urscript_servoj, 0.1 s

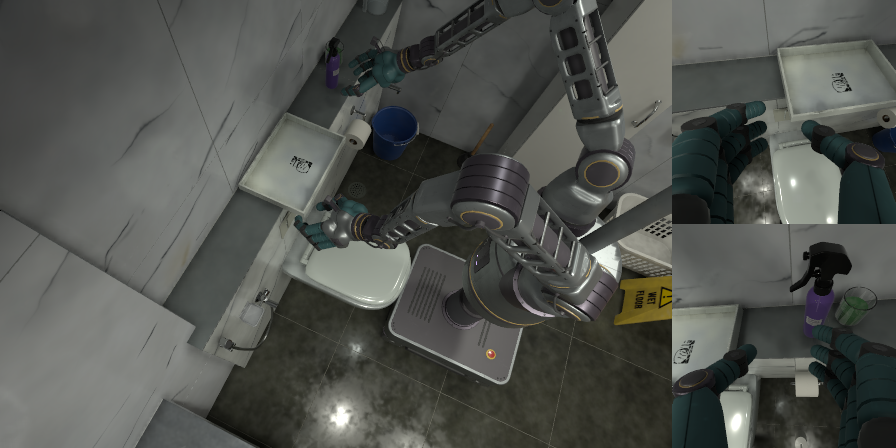R joints 12 40 -16 104 127 19 -58, 869 -416 1066, 72 8 -69, 1 -99 -10, 94, tips 0 -63 232, 37 59 235, 0 60 235, -37 59 235. L joints -10 41 -19 128 -10 -35 84, 753 172 1043, 71 -14 -69, -17 -99 2, 60, tips 0 45 232, 37 -43 234, 0 -43 235, -37 -43 235. Torso joints 236. Camera 515 681 2305, 12 -38 -92, -91 -42 5
servoj([0.2069, 0.7011, -0.2728, 1.8098, 2.2147, 0.3326, -1.0088]) # right
rq_move(136) # right
set_thumb([0.000, -0.063, 0.232]) # right
set_index([0.037, 0.059, 0.235]) # right
set_middle([0.000, 0.060, 0.235]) # right
set_ring([-0.037, 0.059, 0.235]) # right
servoj([-0.1779, 0.7217, -0.3329, 2.2372, -0.1733, -0.6094, 1.4627]) # left
rq_move(179) # left
set_thumb([0.000, 0.045, 0.232]) # left
set_index([0.037, -0.043, 0.234]) # left
set_middle([0.000, -0.043, 0.235]) # left
set_ring([-0.037, -0.043, 0.235]) # left
set_torso([0.236])

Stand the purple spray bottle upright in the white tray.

servoj([0.1071, 0.7217, -0.3862, 1.7438, 2.3524, 0.2678, -1.0501]) # right
servoj([-0.1493, 0.7082, -0.3189, 2.2393, -0.2168, -0.5966, 1.4704]) # left
set_ring([-0.037, -0.043, 0.234]) # left
